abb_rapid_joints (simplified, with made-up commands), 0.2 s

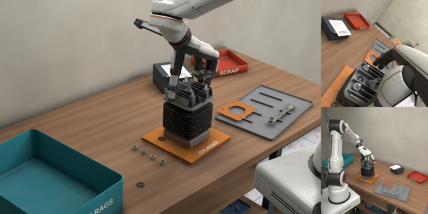R joints -38 13 109 -62 90 98, 506 185 186, 0 0 -100, 32 -95 0, 129, tips 21 -9 177, 34 142 179, 9 141 178, -14 57 94, -30 55 84. Torso joints 508. Base. Camera -661 964 904, 75 -44 -49, -49 -87 2
MoveAbsJ [-38.4,13.2,108.9,-62.2,89.7,98.4], v10, fine, tool0;
g_MoveTo 128.8;
Set_thumb [21.2,-8.6,177.0];
Set_index [33.7,141.6,178.6];
Set_middle [8.8,141.4,177.9];
Set_ring [-14.1,57.0,93.6];
Set_little [-30.3,55.2,84.2];
Set_torso [507.7];
Set_base [0.0,0.0,0.0];

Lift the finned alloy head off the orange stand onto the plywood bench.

MoveAbsJ [-38.4,13.7,109.3,-62.0,88.8,99.3], v40, fine, tool0;
g_MoveTo 121.7;
Set_thumb [21.1,-5.1,176.9];
Set_index [33.7,138.9,178.6];
Set_middle [8.8,136.8,177.9];
Set_ring [-14.2,57.5,93.8];
Set_little [-30.0,55.2,84.3];
Set_base [-0.1,0.0,0.0];
